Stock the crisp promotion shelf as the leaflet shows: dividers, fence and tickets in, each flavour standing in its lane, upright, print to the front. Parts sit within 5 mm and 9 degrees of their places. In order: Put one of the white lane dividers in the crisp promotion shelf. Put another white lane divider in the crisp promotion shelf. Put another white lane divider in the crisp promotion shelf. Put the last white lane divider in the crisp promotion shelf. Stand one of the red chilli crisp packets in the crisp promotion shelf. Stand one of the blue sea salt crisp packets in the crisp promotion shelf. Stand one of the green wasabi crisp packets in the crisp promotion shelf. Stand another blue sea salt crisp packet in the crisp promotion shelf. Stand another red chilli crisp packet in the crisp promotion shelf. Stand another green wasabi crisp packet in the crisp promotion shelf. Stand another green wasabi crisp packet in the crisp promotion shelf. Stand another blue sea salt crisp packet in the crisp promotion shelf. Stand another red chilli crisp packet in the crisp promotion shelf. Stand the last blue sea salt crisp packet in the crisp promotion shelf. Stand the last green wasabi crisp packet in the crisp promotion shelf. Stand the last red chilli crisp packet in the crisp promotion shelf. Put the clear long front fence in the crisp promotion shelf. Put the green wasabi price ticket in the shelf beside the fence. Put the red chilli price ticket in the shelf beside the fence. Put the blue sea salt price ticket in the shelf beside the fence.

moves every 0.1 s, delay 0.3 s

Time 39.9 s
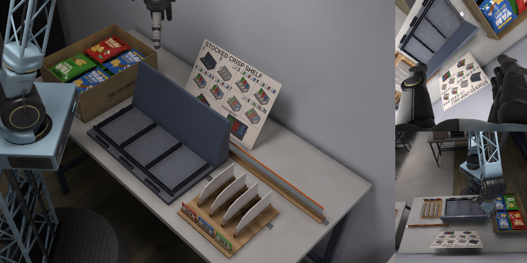C546 R465764647501600500505500600152t500408676i530590678m500590678r470590678e398648566

hold
R502502495500499500500
R506506489500498501500
R510510481500497501500
R514514474500495502500
R515516471500494502500t500503500i500496500m500496500r500496500
R515517470500494502500t500507500i500493500m500493500r500493500
R515517470500495502500t500510500i500491500m500491500r500491500
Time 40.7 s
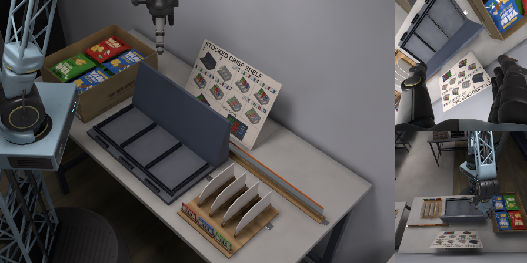C546 R468767641499600500501500600152t500408676i530590678m500590678r470590678e399648564

R515517470500495502500t500510499i500490499m500490499r500490499
R515517470500494502500t500509499i500490499m500490499r500490499
R515516471500493502500t500507500i500490500m500490500r500490500
R514516471500494502500t500507500i500490500m500490500r500490500
R514517470500494502500t500507500i500489500m500489500r500489500
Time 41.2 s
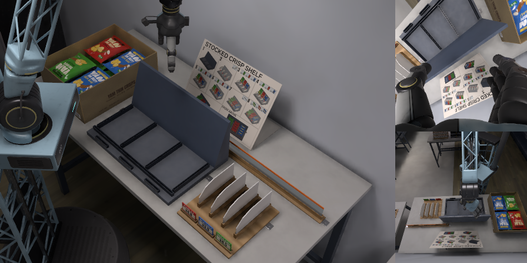C546 R477777624495600500490500600135t500419676i530578678m500578678r470578678e404649560

R515517470500494502500t500507500i500489500m500489500r500489500
R515517471500494502500t500508499i500489500m500489500r500489500
R515517471500493502500t500508499i500489500m500489500r500489500
R515516470499493502500t500509499i500488500m500488500r500488500
R514515470499493502500t500509500i500488500m500488500r500488500
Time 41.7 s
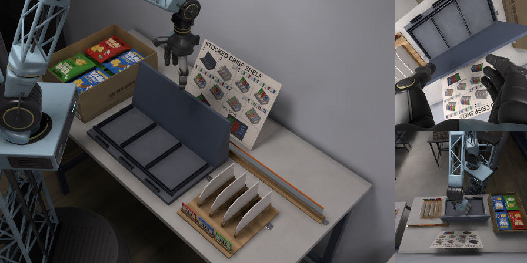C546 R485786608491600500478498598109t500429676i530561678m500561678r470561678e412651555

R514516470500494502500t500510500i500488500m500488500r500488500
R515516470500494502500t500511500i500488500m500488500r500488500
R515516470500493502500t500510500i500488500m500488500r500488500
R515516470500493502500t500510500i500489500m500489500r500489500
R515515470500494502500t500511500i500489500m500489500r500489500
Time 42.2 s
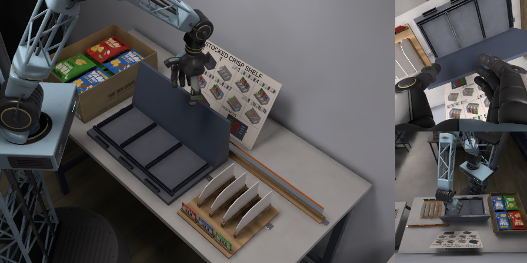C546 R492795591487599498466497594079t500442676i530544678m500544678r470544678e421655550

R515515470500494502500t500512500i500488500m500488500r500488500
R515516470499493502500t500512500i500490500m500490500r500490500
R515517470499493502500t500512500i500495500m500495500r500495500
R515516470500494502500t500512500i500496500m500496500r500496500
R514516471500494502500t500512500i500498500m500498500r500498500
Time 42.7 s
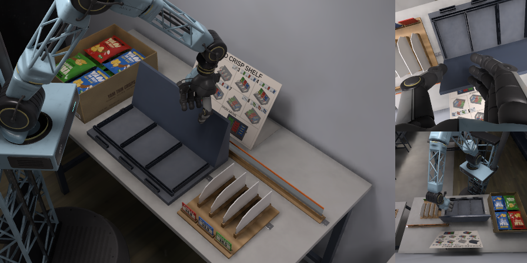C546 R501804575482598496454495589046t500457676i530527678m500527678r470527678e431661543

R515516471500494502500t500501500i500499500m500499500r500499500
R515517472500494502500t500505498i500496499m500496499r500496499
R516518471500494502500t500502500i500499500m500499500r500499500e517515492
R515519472500494502500t500504500e517516492
R515519473499494501500t500503501i500501501m500501501r500501501
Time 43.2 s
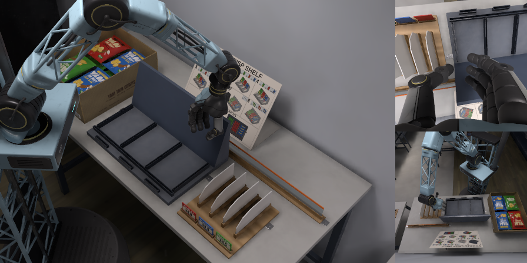C546 R509813558478597494444493583029t500470676i530522678m500522678r470522678e441669536

R515520472499494501500t500504500i500501500m500501500r500501500
R515520473500494502500t500504499i500498499m500498499r500498499
R514521477500495502500t500502500i500501500m500501500r500501500
R512523481500496501500i500501500m500501500r500501500
R507522487500497500500
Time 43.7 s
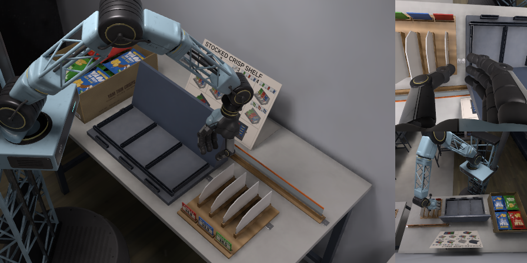C546 R517823543475597491435491576023t500475676i530521678m500521678r470521678e450678530

R503520494
R500514498
R500507500
hold
hold
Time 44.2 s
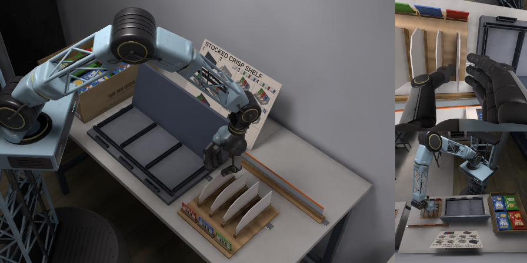C546 R521835535474596490431489572022t500476676i530521678m500521678r470521678e458688526

hold
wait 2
R499506500
R499512500
R500517501499499500500
R500518501t500501500i500499500m500499500r500499500
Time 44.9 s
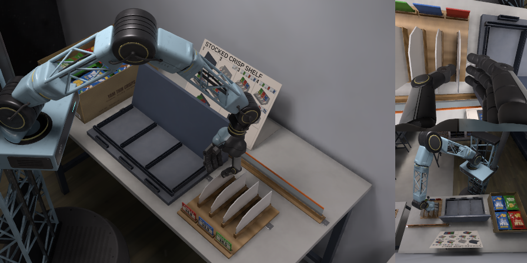C546 R522836535474596490431489572022t500476676i530521678m500521678r470521678e459689526

R499517501t500504500i500495500m500495500r500495500
R500513500
R500507500t500504500i500495500m500495500r500495500
Rt500504500i500495500m500495500r500495500
Rt500504500i500495500m500495500r500495500
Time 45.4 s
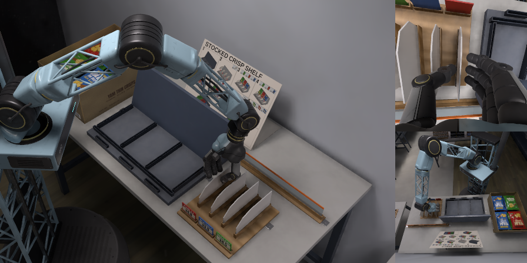C546 R521845536474596489431490571018t500478676i530519678m500519678r470519678e462694527

Rt500504500i500495500m500495500r500495500
Rt500504500i500495500m500495500r500495500
R499500500t500504500i500495500m500495500r500495500
Rt500504500i500495500m500495500r500495500
Rt500501500i500499500m500500499r500500499
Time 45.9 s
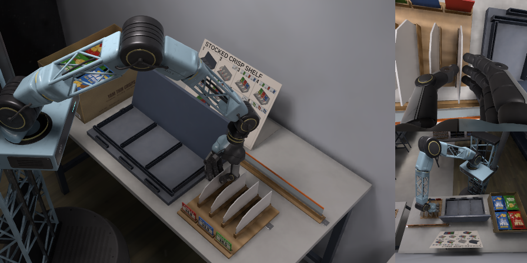C546 R521846536474596489431490571005t500483676i530512678m500512678r470512678e463695527

Rt500504498i500498499m500499499r500499499
Rt500507496i500497497m500498498r500498498
Rt500508497i500496498m500497499
Ri500495498m500496499r500497499
Rt500507497
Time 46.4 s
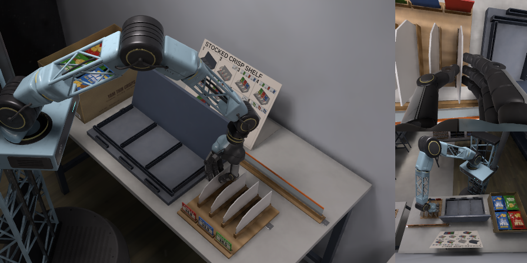C546 R521846536475596489431490572000t500486676i530510678m500509678r470508677e463695527

R500499500
R500493500
R500485500
R499477500
R497473502
R490473508
R481476515
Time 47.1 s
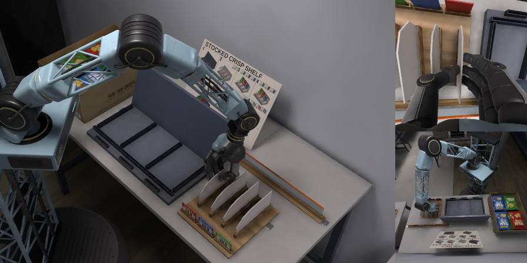C546 R521844536475596489431490572000t500486675i530510678m500509678r470508677e462693527

R470476524
R463475532
R459478539
R459484543
R459489545
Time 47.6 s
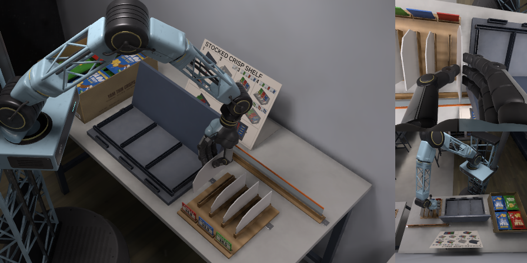C546 R515831540475596489431490571000t500486675i530509678m500508678r470508677e452681529

R459492546
R459494546
R458495546
R457496546
R457497545e484490523
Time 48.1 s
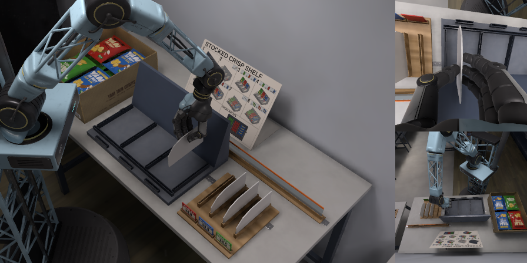C546 R491821566475596488431491571000t500486675i530509678m500508678r470508677e440668540

R457497544
R456497543
R455498542
R454499541
R453500540
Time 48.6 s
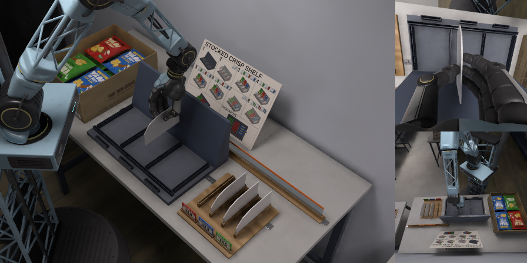C546 R467819591475596488431491571000t500486675i530509678m500508678r470508677e431662553

R452502539
R452506538
R453510538
R456516537
R461520533
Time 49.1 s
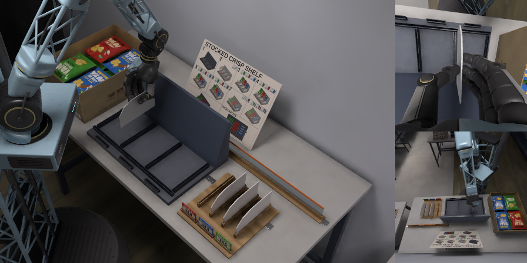C546 R442820614475596488431491571000t500486675i530509678m500508678r470508677e424659565

R470522525
R480521517
R491520508
R497517502r500496498
R499511501
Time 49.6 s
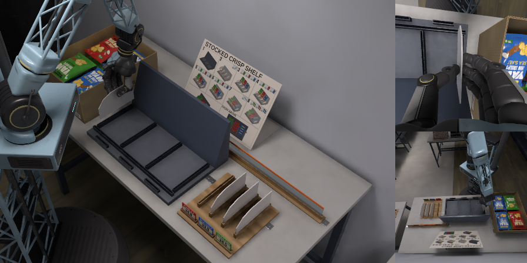C546 R420829632475596488431491571000t500486675i530509678m500508678r470508677e424665581

R500505500
hold
hold
hold
hold
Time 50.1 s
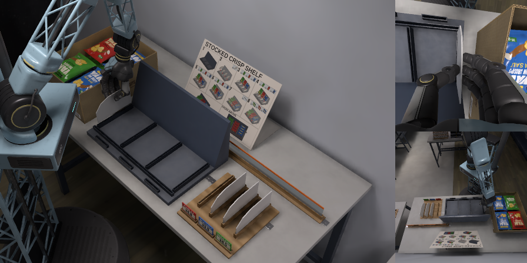C546 R417837635475596489431490571000t500486675i530509678m500508678r470508677e428670587

hold
R500500500500501500500
R500502499501501500500e500500501
R500503499501501501500e502501500
R500503498501501501500
R501503498501501501500
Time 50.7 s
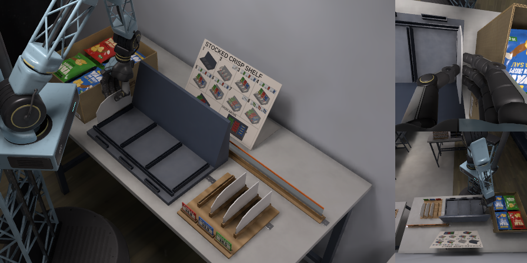C546 R417837635475596490431490572000t500486675i530509678m500508678r470508677e428670587

R500504499
R500505500
R500505500
R500504499
R500504499501500500500
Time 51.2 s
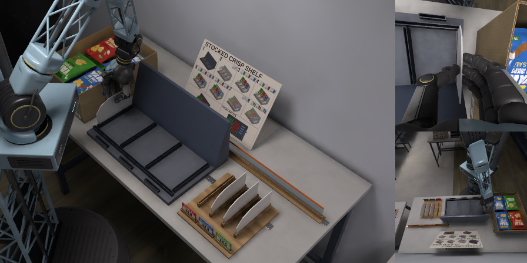C546 R417839634473596491433487573000t500486675i530509678m500508678r470508677e430671587

R500505500
R500505500
R499505500
R499505500
R500505500
